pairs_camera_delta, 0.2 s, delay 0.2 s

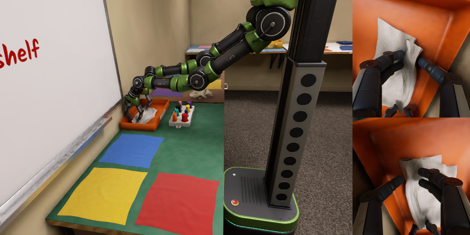R -215 -79 1449, 6 89 46, 96 8 -28, 26, tips 0 -22 145, 12 21 147, -12 21 146. L -251 4 1296, 6 89 45, -99 -1 14, 25, tips 0 22 145, 12 -21 147, -12 -21 146. Base. Camera 614, -6 -89 -46

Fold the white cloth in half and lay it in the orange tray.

R: position x=+0 y=-26 z=-13 rotation rx=-0.4 ry=-0.2 rz=+0.5 grip=+1 thumb thumb_x=+0 thumb_y=+0 thumb_z=+0 index index_x=+0 index_y=+0 index_z=+0 middle middle_x=+0 middle_y=+0 middle_z=+0 | L: position x=-1 y=-27 z=-14 rotation rx=+0.5 ry=+0.0 rz=-0.2 thumb thumb_x=+0 thumb_y=+0 thumb_z=+0 index index_x=+0 index_y=+0 index_z=+0 middle middle_x=+0 middle_y=+1 middle_z=+0 | base forward=+0 left=+0 turn_left=+0.0
